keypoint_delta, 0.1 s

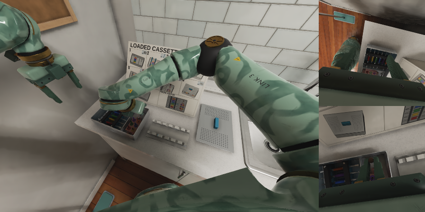R -97 404 319, 18 87 47, 93 1 -36, 11. L -346 276 300, -1 100 -1, 37 1 93, 78. Base. Head -13 50. Camera 466, 0 77 64, 100 0 0

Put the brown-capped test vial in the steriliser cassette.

R500505500505501499496501503 L500500500 B500500500 E501500
